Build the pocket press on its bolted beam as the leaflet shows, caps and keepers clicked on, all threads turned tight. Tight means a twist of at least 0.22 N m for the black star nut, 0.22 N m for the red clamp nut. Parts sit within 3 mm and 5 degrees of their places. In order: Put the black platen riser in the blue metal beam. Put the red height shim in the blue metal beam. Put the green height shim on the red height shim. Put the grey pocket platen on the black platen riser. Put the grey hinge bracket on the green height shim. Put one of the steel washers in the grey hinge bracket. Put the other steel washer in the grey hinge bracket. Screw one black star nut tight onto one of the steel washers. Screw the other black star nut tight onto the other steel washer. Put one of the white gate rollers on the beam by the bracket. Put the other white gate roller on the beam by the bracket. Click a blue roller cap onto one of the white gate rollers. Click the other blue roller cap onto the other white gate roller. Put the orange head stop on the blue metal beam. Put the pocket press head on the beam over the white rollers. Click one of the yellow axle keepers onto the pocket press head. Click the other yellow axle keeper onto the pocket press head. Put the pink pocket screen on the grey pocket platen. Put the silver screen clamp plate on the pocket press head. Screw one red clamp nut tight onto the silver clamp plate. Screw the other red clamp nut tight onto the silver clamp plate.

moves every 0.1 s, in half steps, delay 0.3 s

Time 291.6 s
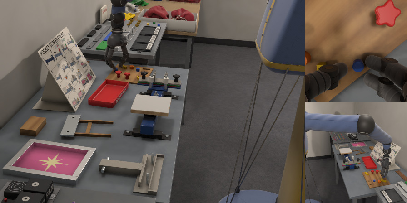C524 R460686773500600500417500444025t500476677i515523678m485523678e544543816

R502498498
Rt500505500i500495500m500495500
Rm500494500
Rt500505500i500494500
Rt500505500i500494500m500494500
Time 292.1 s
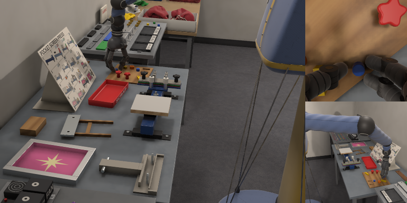C524 R460689774500600500417500444025t500476677i515523678m485523678e544545815

Rt500505500i500494500m500494500
Rt500505500i500494500m500494500
Rt500501500i500494500m500499500
Rt500503499i500498499m500497499
Rt500506498i500497498m500495498
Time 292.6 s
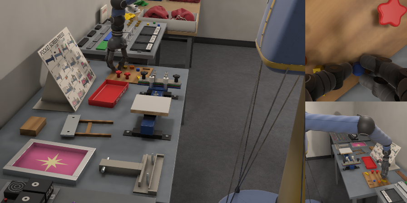C524 R460689773500600500417500444009t500483677i515515679m485515679e544545815

Ri500498498
hold
Rt500505498i500497499
hold
hold
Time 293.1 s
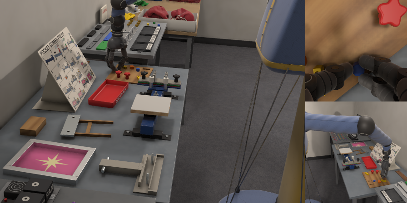C524 R460689774500600500417500444007t500484677i515513678m485514679e544545815

R502484498
R502466496m500495498
R507442489
R515428475e506462503
R530426447
R545434420t500506498i500496499m500494498
